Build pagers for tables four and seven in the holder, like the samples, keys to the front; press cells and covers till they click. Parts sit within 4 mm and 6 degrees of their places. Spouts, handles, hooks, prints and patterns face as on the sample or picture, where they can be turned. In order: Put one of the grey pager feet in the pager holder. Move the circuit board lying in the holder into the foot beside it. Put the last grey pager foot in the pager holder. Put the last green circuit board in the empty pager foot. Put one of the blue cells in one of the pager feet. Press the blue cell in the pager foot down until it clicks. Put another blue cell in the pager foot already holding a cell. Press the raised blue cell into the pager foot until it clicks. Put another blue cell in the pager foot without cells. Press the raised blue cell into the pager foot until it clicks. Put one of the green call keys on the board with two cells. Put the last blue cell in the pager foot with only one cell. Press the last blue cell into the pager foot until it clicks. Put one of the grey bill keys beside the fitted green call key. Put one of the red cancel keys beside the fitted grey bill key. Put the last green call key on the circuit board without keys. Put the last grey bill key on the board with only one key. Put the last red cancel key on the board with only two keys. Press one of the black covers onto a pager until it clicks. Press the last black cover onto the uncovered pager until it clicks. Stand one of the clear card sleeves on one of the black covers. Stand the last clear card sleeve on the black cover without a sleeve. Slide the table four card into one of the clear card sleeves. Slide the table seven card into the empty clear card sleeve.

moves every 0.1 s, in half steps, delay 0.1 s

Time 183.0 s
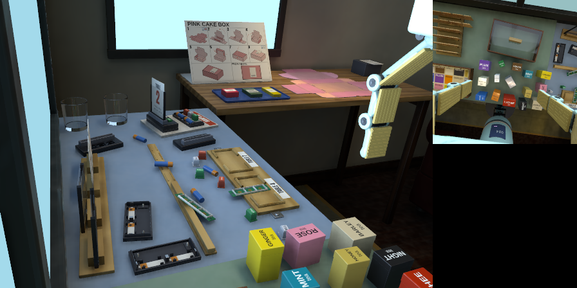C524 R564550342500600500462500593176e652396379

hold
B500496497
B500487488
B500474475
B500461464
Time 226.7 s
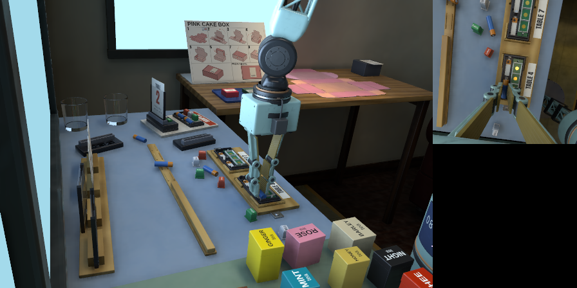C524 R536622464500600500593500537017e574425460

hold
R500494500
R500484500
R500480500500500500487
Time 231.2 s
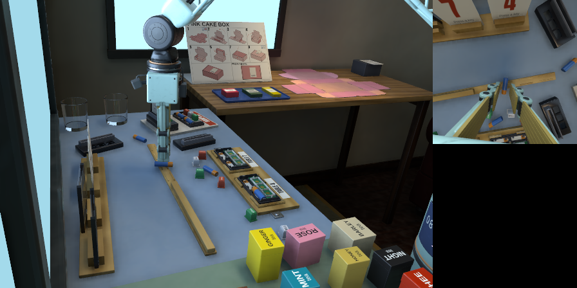C524 R469619501501600500495500600029e551452481

hold
hold
R500510500
R500518500
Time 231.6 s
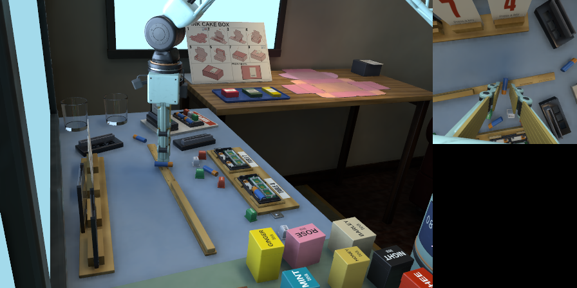C524 R470619501500600500495500600029e552452480

R500524500
R502520499
R500516500
R500514500
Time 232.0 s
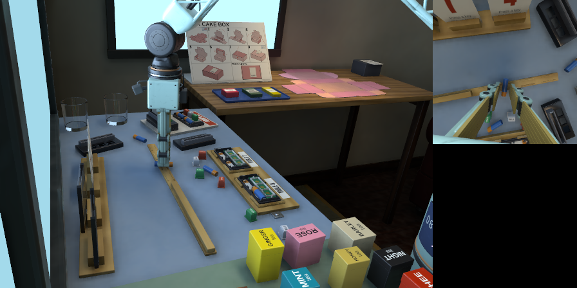C524 R470623501500600500495500600029e550454481

hold
hold
hold
R500500500500500500484
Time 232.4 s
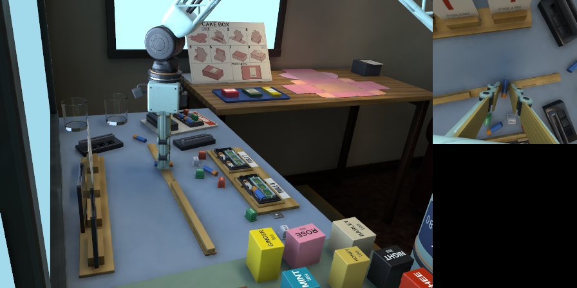C524 R470625501500600500495500600029e549455481

hold
hold
hold
hold
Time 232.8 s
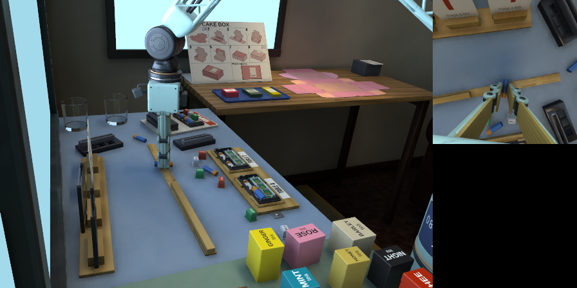C524 R470625501500600500495500600015e549455481

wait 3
R500490500
R502476499500498500500
R515462494500486500500
R532458488500470500500
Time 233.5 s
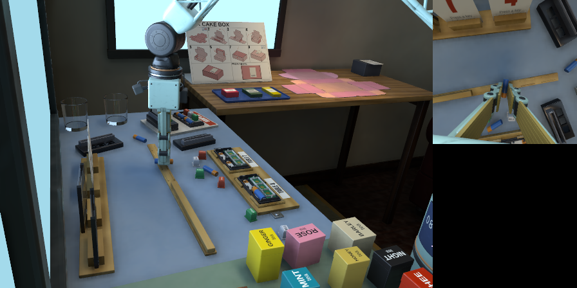C524 R470621501500600500493500600014e550453481

R560468479500448500500
R581488472499428498500
R591500465499420498500
R591502465501418497500
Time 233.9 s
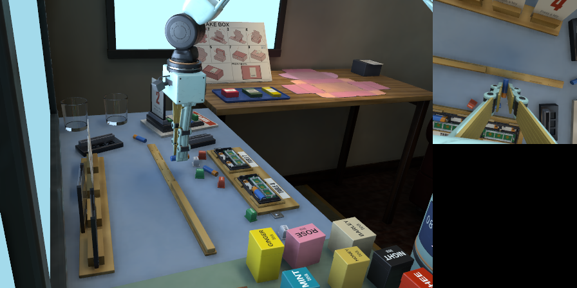C524 R482616497499600500458499591014e558443478

R594500466501418497500
R592502467500418496500
R592504467500418496500
R591504465500418496500
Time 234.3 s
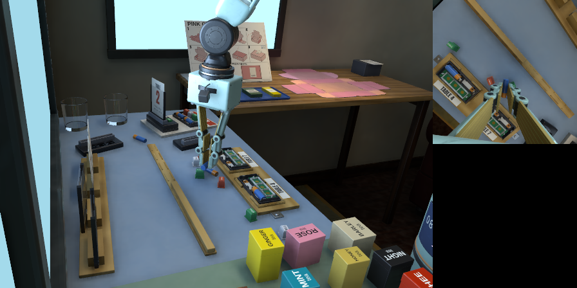C524 R505617488498600501409498541014e567433474

R592504467500418496500
R589504469500422496500
R576506472499434494500
R560504479499448494500
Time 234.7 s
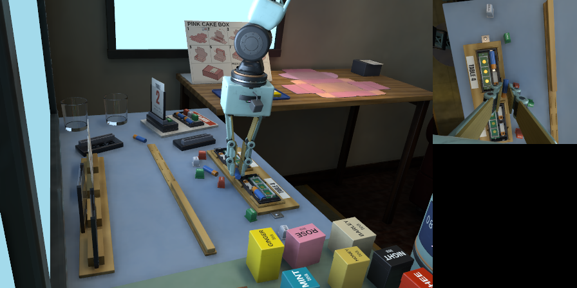C524 R524618481498600501402498482014e574427471

R532504488498470497500
R510504497498488497500
hold
hold
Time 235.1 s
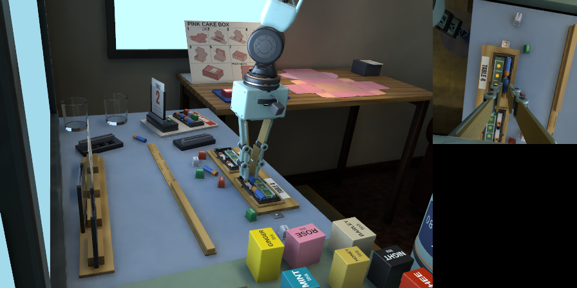C524 R531618479499600500408499462014e576425470

R500500500
hold
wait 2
R502506499
R501512497
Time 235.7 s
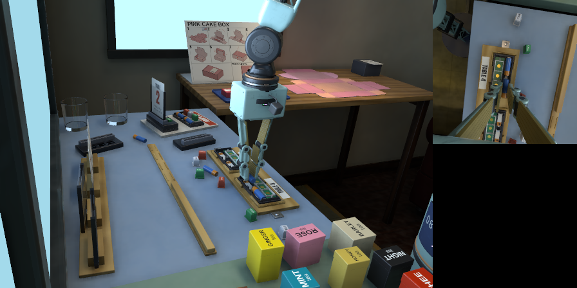C524 R531619479500600500407500462014e576425470

R501512497
R500508500
R500508500
R500510500
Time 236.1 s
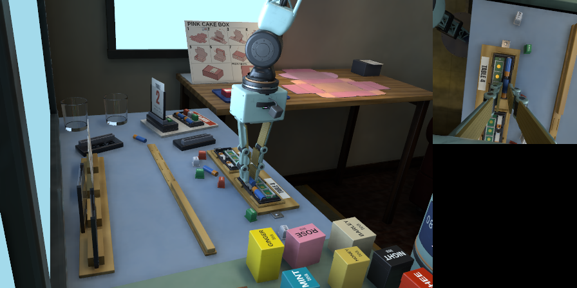C524 R531621479500600500407500462014e574426470

hold
hold
hold
R500500500500500500506
hold
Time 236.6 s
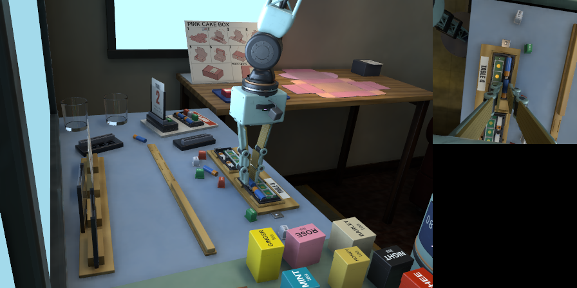C524 R531622479500600500407500462014e573427470

hold
hold
R500498500
R500488500
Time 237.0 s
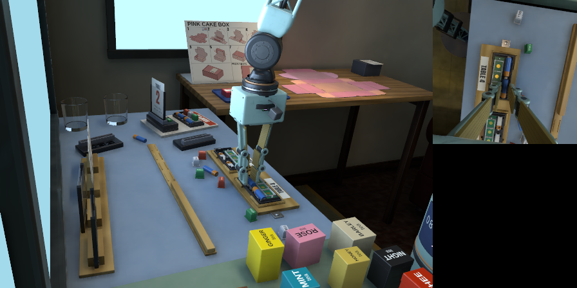C524 R531622479500600500407500462021e573427470

R500478500
R500482500
hold
hold
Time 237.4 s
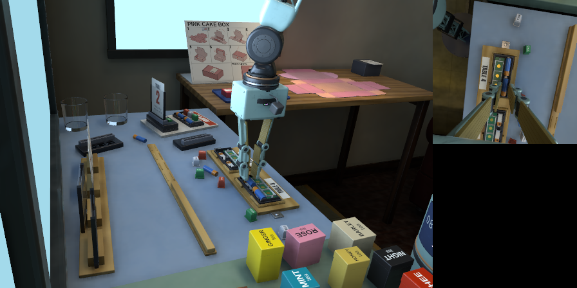C524 R531618479500600500407500462021e576425470

R500502500500500500486
hold
hold
hold
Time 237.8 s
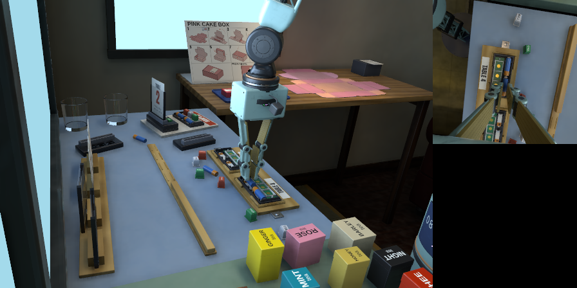C524 R531619479500600500407500462005e576425470

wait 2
R500502500
R500506500
R500510500
R500510500
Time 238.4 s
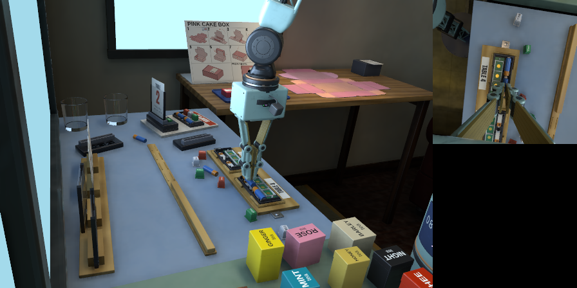C524 R531619479500600500407500462003e575426470

R500510500
R499512498
R499514498
R500514500
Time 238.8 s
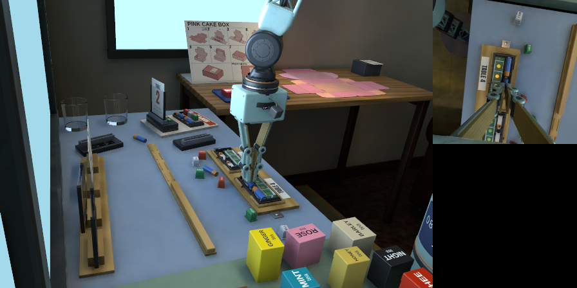C524 R531621479500600500407500462003e574427470

R500514500
hold
hold
R499508498
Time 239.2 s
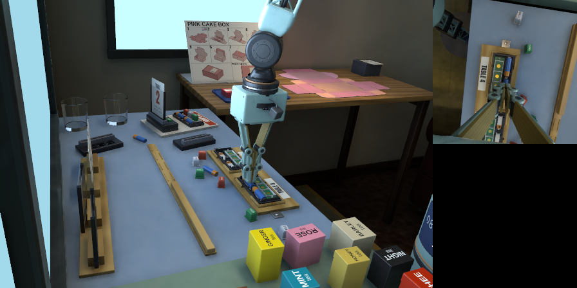C524 R531621479500600500407500463000e574427470

R499502498
R498494501
R495484503500504500523
R480484517500518500500
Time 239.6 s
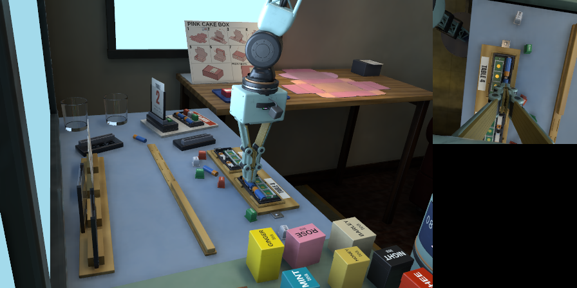C524 R531621479500600500407500462001e574426470

R459494533500534500500
R434502554500554500500
R412502572500572500500
R401502581500582500500
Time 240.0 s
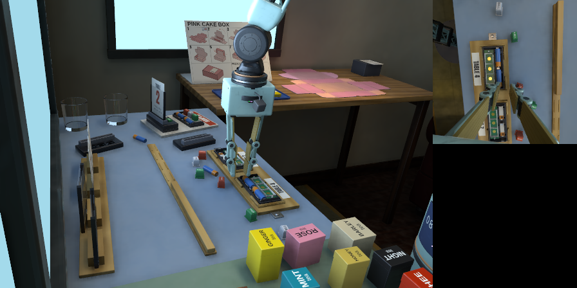C524 R522619486500600500401500487029e573428474

R398504583501586502500
R398502583504586502500
R397504585504586502500
R395506586505586504500
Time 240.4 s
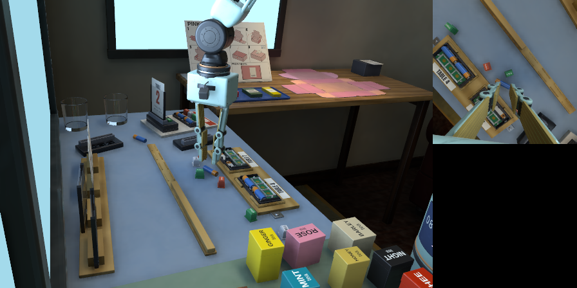C524 R500619504502600499413502550029e564439484

R397506585505586504500
R396504584505586504500
R394506585505586504500
R397506585503586505500
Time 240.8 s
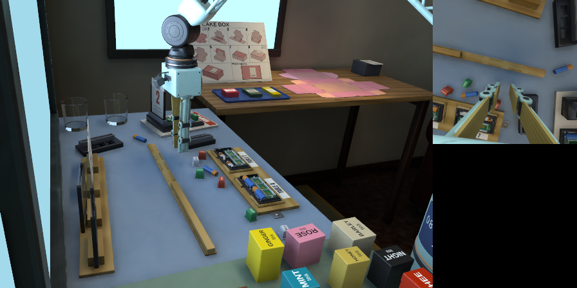C524 R477620522503600499463502593029e555453494

R396506584504586507500
R398506583506584506500
R404506577505578504500
R423506563505562504500
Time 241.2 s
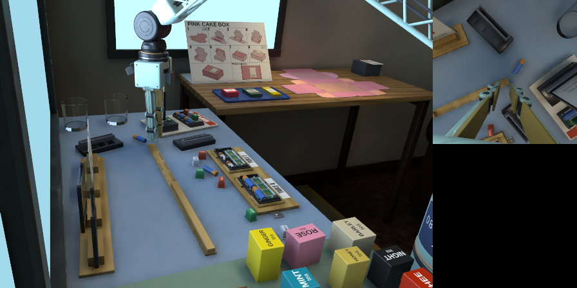C524 R455620540502600499527501596029e545472503

R446506543504542507500
R471502522504522507500
R489502509
hold
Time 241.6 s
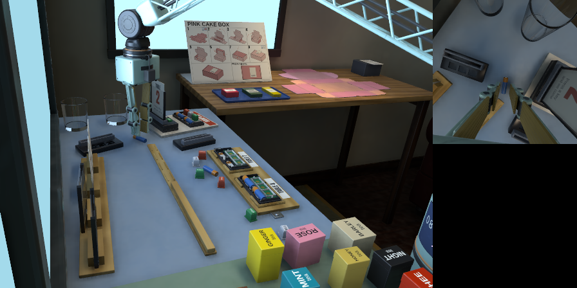C524 R443621550502600499558500581029e539486509

R500500500502500503500
hold
hold
hold
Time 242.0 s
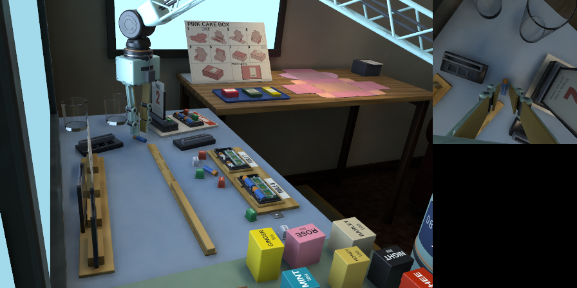C524 R442621550500600500559500581029e540485508

R501510497
R501518497
R500522500
R500520500
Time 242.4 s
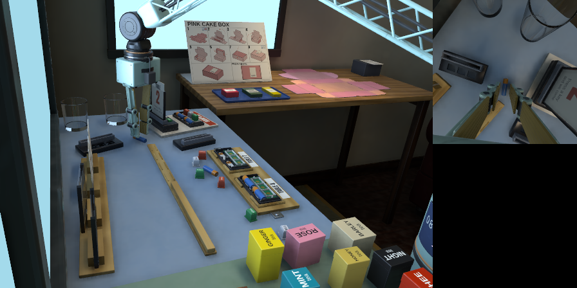C524 R442623550500600500559500581029e539486508

R500516500
R500512500
R500506500
hold
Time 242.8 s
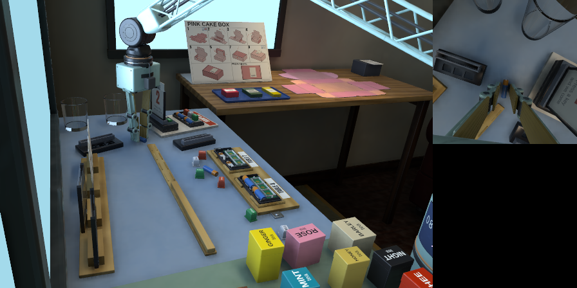C524 R442627550500600500559500581029e539488509

hold
R500498500500500500484
hold
hold
